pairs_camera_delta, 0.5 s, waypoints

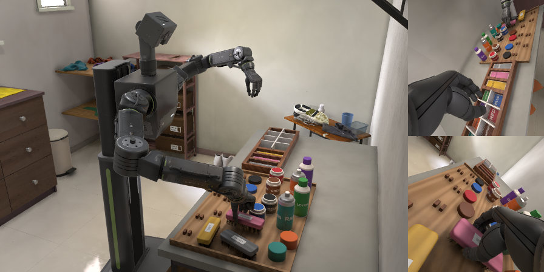R 114 256 1178, 1 93 38, 49 -33 81, 36, tips 12 15 105, 20 64 105, 5 64 105, -8 34 50, -18 33 45. L 225 -198 1731, 0 93 37, -52 -31 80, 15, tips 13 -25 105, 20 -53 105, 5 -54 105, -9 -34 55, -18 -33 50. Base. Camera 734, 0 -93 -37

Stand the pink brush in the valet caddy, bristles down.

R: position x=+15 y=-111 z=+13 rotation rx=-0.1 ry=-0.3 rz=-0.3 grip=-15 thumb thumb_x=+1 thumb_y=+20 thumb_z=-4 index index_x=-1 index_y=-10 index_z=-1 middle middle_x=+0 middle_y=-10 middle_z=-2 ring ring_x=+0 ring_y=+1 ring_z=-3 little little_x=+0 little_y=+1 little_z=-2 | L: position x=+0 y=+0 z=+0 grip=+1 thumb thumb_x=-1 thumb_y=+0 thumb_z=-1 index index_x=+0 index_y=+0 index_z=+0 middle middle_x=+0 middle_y=+0 middle_z=+0 ring ring_x=+0 ring_y=+0 ring_z=-1 little little_x=+0 little_y=+0 little_z=+0 | base forward=+0 left=+0 turn_left=+0.0
